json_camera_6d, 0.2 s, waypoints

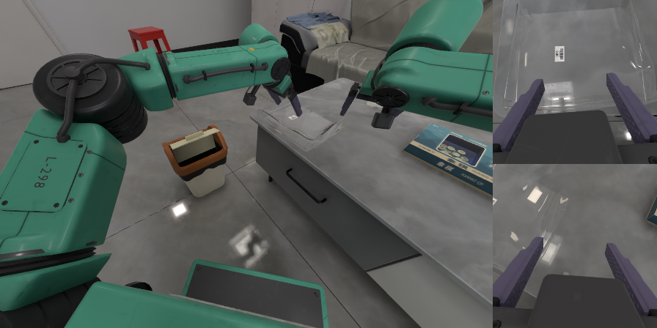R 302 -125 426, 29 16 94, 87 38 -33, 80. L 135 -187 534, 49 24 84, 62 59 -52, 80. Camera 825, 0 -66 -75
{"right": {"position": [0.302, -0.125, 0.426], "rotation": [0.406, -0.914, 0.025, 0.865, 0.375, -0.333], "gripper": 0.080}, "left": {"position": [0.135, -0.187, 0.534], "rotation": [0.620, -0.772, -0.140, 0.615, 0.589, -0.523], "gripper": 0.080}}

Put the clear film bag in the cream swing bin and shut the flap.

{"right": {"position": [0.301, -0.126, 0.426], "rotation": [0.406, -0.914, 0.017, 0.864, 0.378, -0.334], "gripper": 0.080}, "left": {"position": [0.140, -0.178, 0.553], "rotation": [0.614, -0.777, -0.136, 0.614, 0.580, -0.535], "gripper": 0.080}}
